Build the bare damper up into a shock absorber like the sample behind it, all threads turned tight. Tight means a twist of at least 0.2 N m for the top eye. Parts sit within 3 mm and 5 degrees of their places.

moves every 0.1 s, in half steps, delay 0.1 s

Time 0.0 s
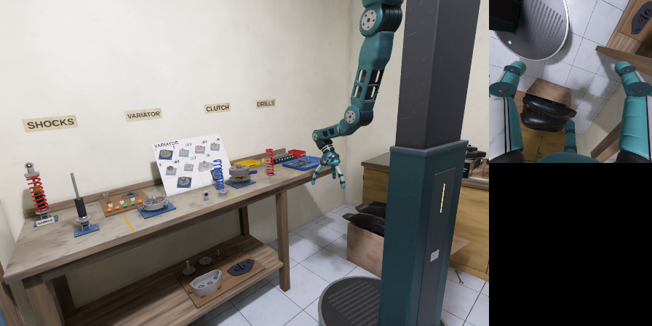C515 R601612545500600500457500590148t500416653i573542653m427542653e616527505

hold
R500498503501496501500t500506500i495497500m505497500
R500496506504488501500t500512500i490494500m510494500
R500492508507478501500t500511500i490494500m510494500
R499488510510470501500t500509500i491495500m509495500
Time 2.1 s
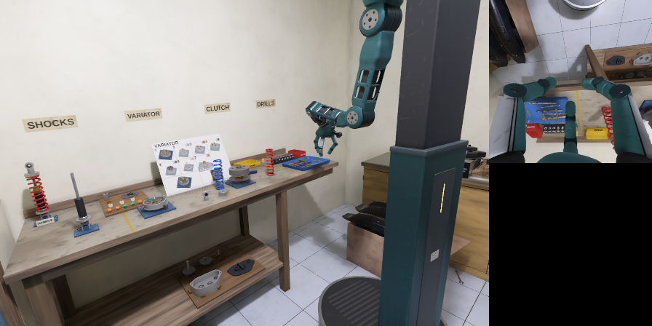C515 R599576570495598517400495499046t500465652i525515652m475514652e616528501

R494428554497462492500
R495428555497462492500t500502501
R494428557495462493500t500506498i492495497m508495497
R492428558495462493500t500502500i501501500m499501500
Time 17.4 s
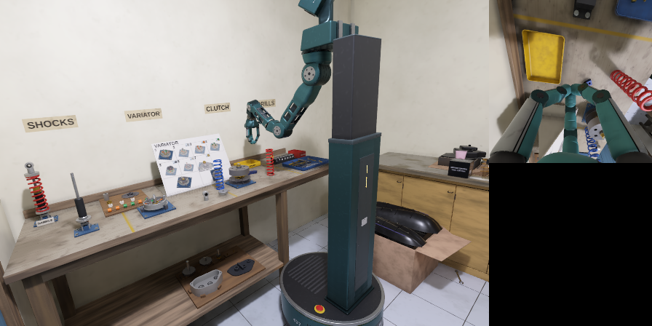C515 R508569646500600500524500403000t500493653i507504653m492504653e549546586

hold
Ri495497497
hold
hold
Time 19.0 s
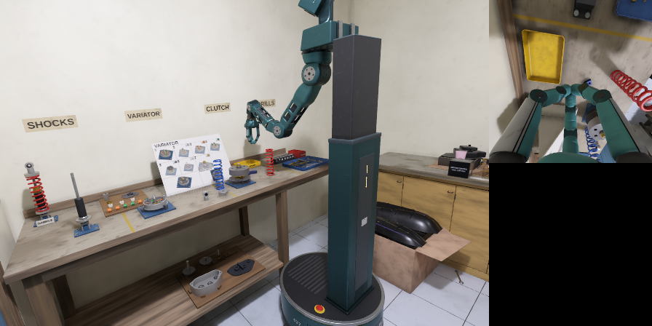C515 R508569646500600500524500403000t500493653i507504653m493504653e549546586

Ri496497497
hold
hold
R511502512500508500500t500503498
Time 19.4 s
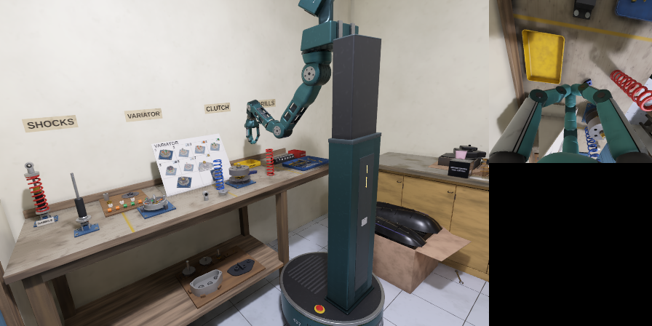C515 R508569646500600500524500403000t500493653i507504653m493504653e549546586

R523504525500516500500t500496499i502501499m499501499
R537506540500526500500t500484500i513508500m488507500
R546508550500532500500t500479499i520512500m482511500
R554508557500536500500t500480500m483510501
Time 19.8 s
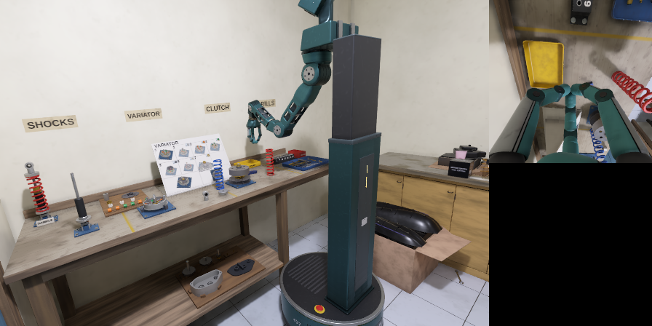C515 R513570652500600500511500401014t500483652i513508652m487507652e550544590

R554508557500538500500t500489500
R552508558500538500500
R552508558502536499500
R552508558502536499500t500501500
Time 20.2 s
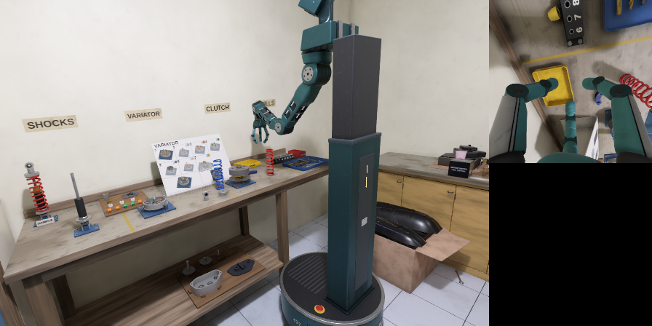C515 R523572663500600499488499401045t500468652i527516652m474515653e552542595

R554508557500538500500i499500500
R552508558500538500500
R551508557503536500500t500501500i499499500
R546506550502532499500
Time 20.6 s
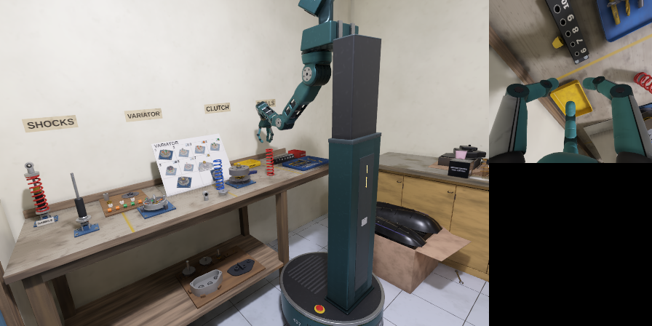C515 R534574675500600499462499408045t500469652i527516652m474515653e555536603

R542506544502528499500
R530504535500522500500
R521504522500514500500
R510500510500508500500
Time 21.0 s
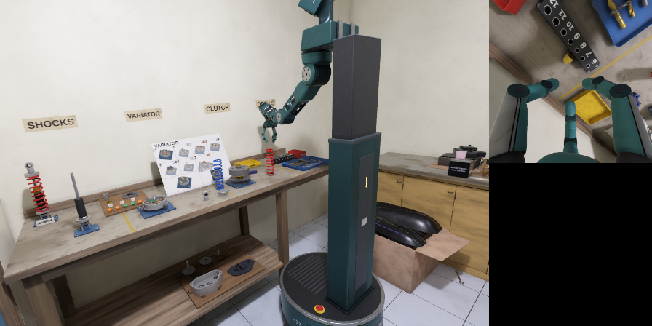C515 R543575685500600499443499418044t500470652i526515652m474515653e557528611

hold
hold
hold
R498500504508502501500t500501500i498499500m503498499
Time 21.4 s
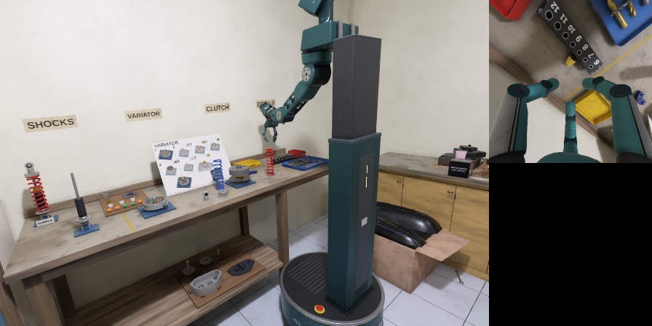C515 R544575686500600499441500419044t500470652i526515652m474515653e557527611

R497500507518504504500t500506498i492495497m510494496
R497500510526508508500t500501500i498499500m503498499
R497498512530512511500t500507498i492495497m509495497
R498496514531516512500t500499501i502501501m496502501
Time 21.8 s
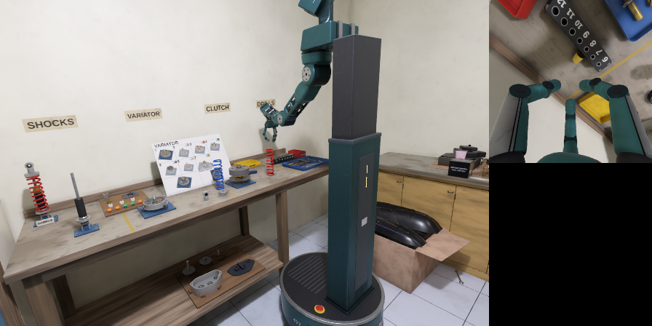C515 R543575688496599513437508423034t500473651i522513651m479512651e558532608

R498498514531518512500
R498500514529520513500m494503502
R497500512526522516500
R498498511525524517500i501501501
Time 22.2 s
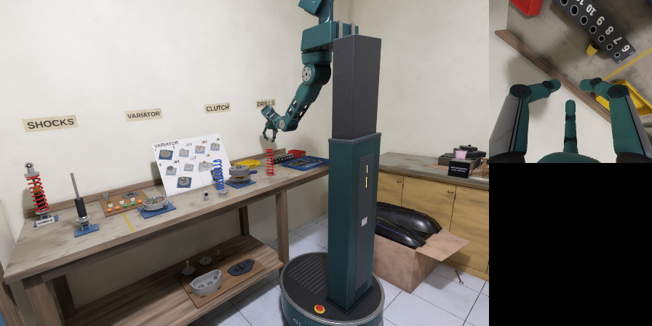C515 R543574691490593535426517435037t500473652i523513652m476514652e560539601

R500498510520526518500
R499500508516528518500
R499500508510530520500
R499500506502542526500
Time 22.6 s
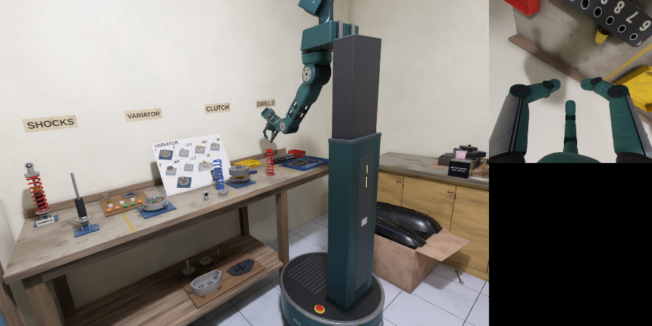C515 R542574694487586550412513455039t500473652i524514653m476514652e560542598

R500498503495556534500
R498500501488574545500
R500500500484588553500
R500498500484596556500
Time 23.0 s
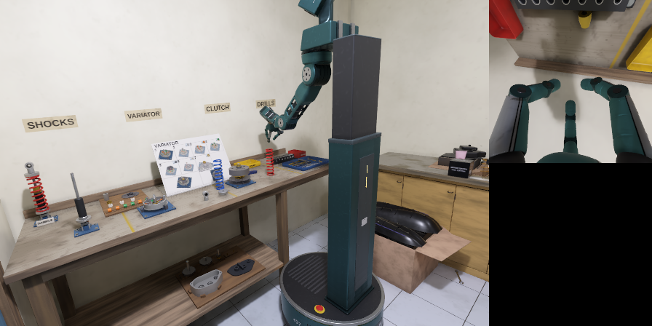C515 R542574694486584552401487494039t500473652i524514653m476514652e558537603

R500500500485596558500
R500500500483596559500
R503498500483596559500
R503496500483596559500
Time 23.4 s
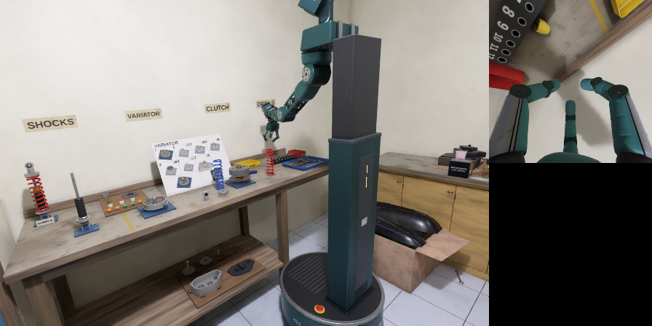C515 R542574694486585551433454559039t500473652i524514653m476514652e559527612

R503500500483594559500
R501500502483594559500
R501500502485596558500
R500500500485596558500
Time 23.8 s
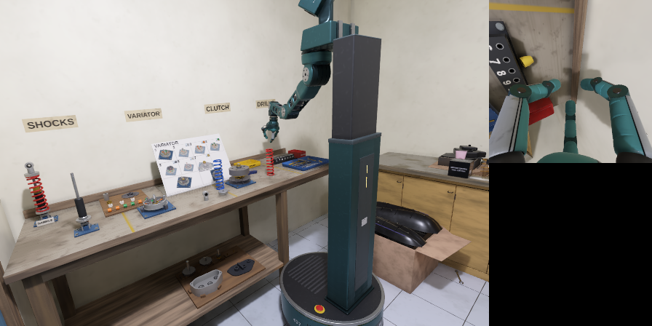C515 R542574694487585551507449586039t500473652i524514653m476514652e566523616

R499500498485596561500
R500500500485596561500
R502500499485596561500
R499500498485596558500
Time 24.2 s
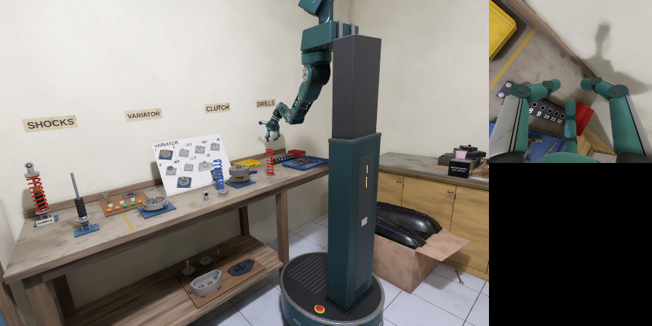C515 R542574694487585551583481553039t500473652i524514653m476514652e574534610

R499500498485596558500
R499502498486594559500
R500502497485592558500
R500500497488582551500
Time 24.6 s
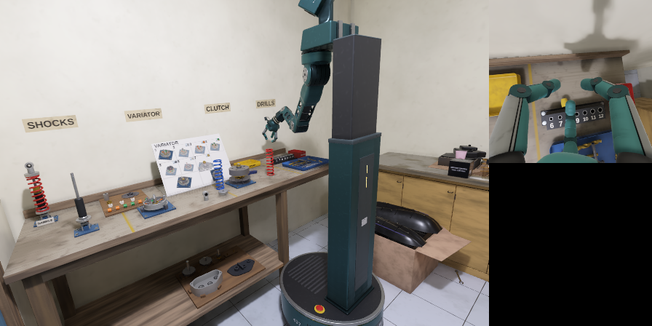C515 R542574694486585551598518497039t500473652i524514653m476514652e576543602

R500498500489568540500
R500496500486550525500
R500494497479536512500
R503492493474528504500
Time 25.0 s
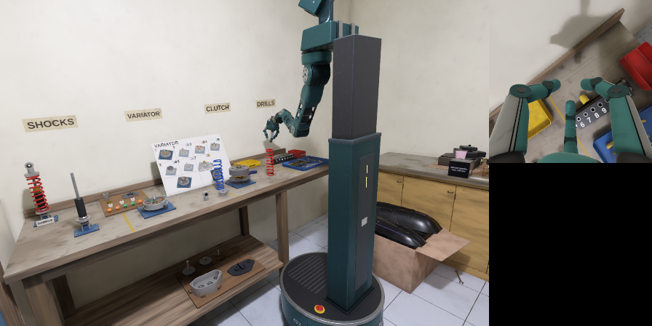C515 R542573694487587548580538453039t500473652i524514653m476514652e575548595

R504490492467524499500
R504486492465520496500
R504486492465518493500
R504488492466516490500
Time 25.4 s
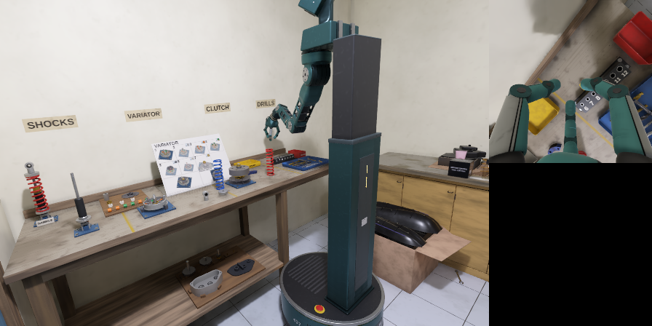C515 R543571692494596529571524433039t500473652i524514653m476514652e572543601

R505488494466516490500
R505488494465514489500
R504488492465512489500
R504488492471510491500
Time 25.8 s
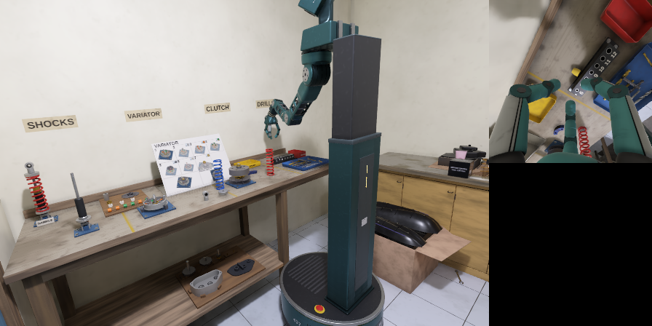C515 R545569689505600501563498422039t500473652i524514653m476514652e568529613

R503492493480506492500
R502496496489502495500
hold
hold
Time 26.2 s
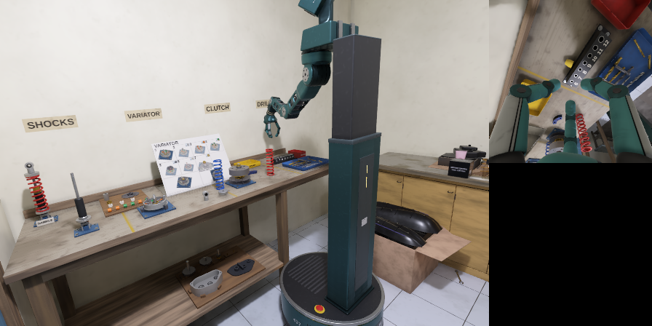C515 R545568688508599491560488421039t500473652i524514653m476514652e566523617

hold
R500504500
R500514500e500514500
R500528500e498530501
R500544500e498542501
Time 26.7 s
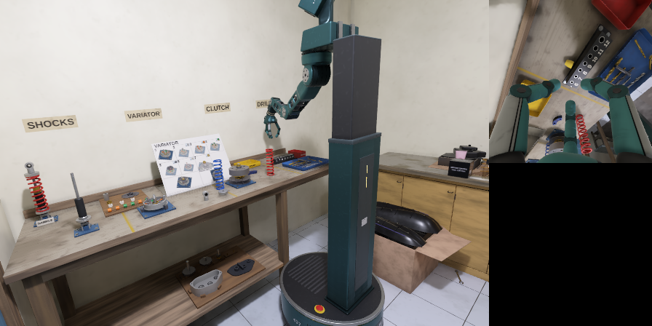C515 R545570688508599491561488421039t500473652i524514653m476514652e567524617

R498552501e499546498
R500552500e499546498
R500546500e499544498
R500540500e500542500
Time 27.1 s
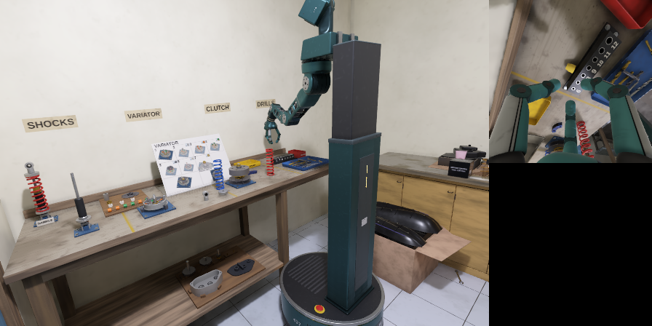C515 R545580688508599491561488421039t500473652i524514653m476514652e567533616

R500540500e498542501
R500542500e500544500
R500544500e500544500
R500544500e500544500
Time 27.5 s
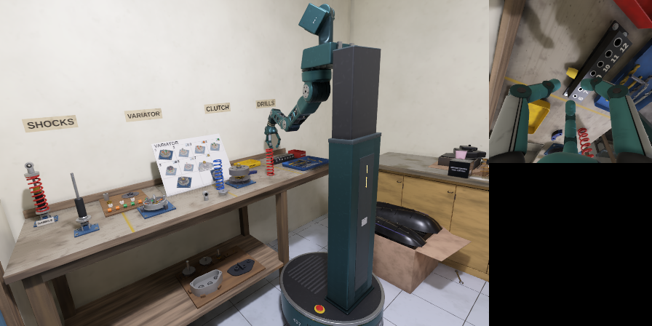C515 R545589688508599491561488421039t500473652i524514653m476514652e567542617

R500542500e500542500
R500534500e498540501
R500518500e498530501
hold
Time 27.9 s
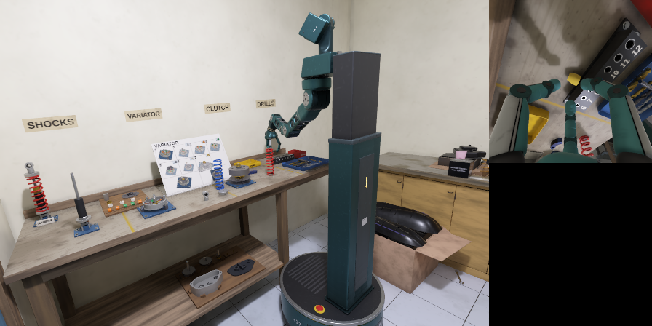C515 R545597688508599491561488421039t500473652i524514653m476514652e567552617

hold
hold
hold
hold
R500524497t500498500i502501500m498501500
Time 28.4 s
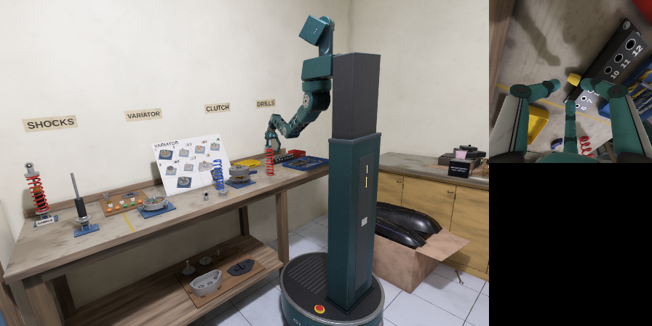C515 R545597688508599491561488421039t500473652i524514653m476514652e567552617

R502546496
R504558495499500498500
R503556498
R502548496
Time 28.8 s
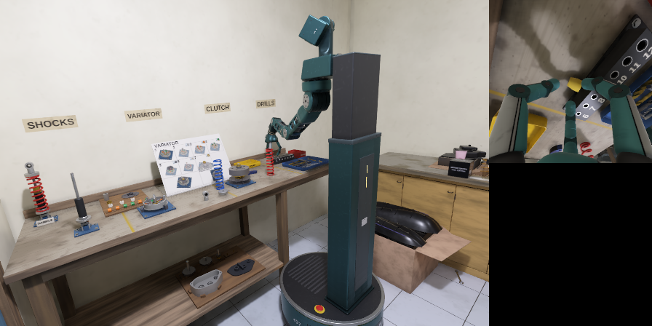C515 R546606688508599491560487421043t500471652i526515653m474515652e567555615

R500532497
R500514500
R500506500
hold
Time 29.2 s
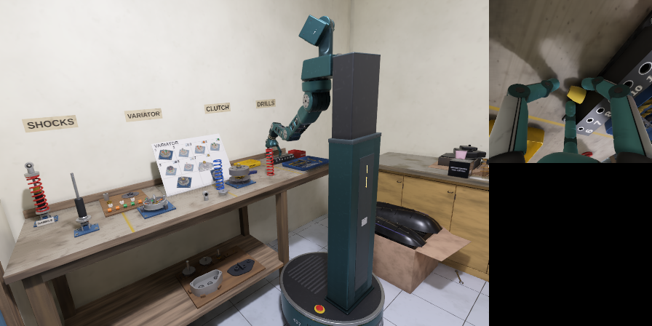C515 R546612687509599491560487421043t500471652i526515653m474515652e567556615

hold
Rt500504500i495497499m504498500
hold
Ri495497500m504498500
Rt500504500i496498500m504498500
